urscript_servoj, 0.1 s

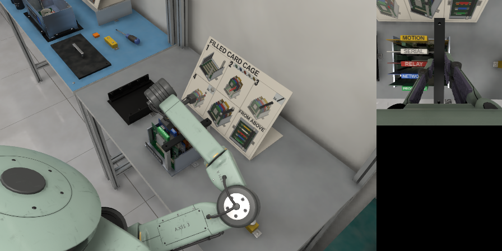R joints 58 110 -65 118 -82 101 86, 676 13 157, 35 -15 -93, -38 -92 0, 23. Torso joints 592. Base. Camera 75 -324 989, 57 32 -76, 48 -88 0
servoj([1.0044, 1.9218, -1.1296, 2.0604, -1.4372, 1.7563, 1.5021])
rq_move(206)
set_torso([0.592])
set_base([0.000, 0.000, 0.0000])

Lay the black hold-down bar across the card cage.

servoj([1.0066, 1.9151, -1.1410, 2.0690, -1.4467, 1.7493, 1.5081])
rq_move(231)
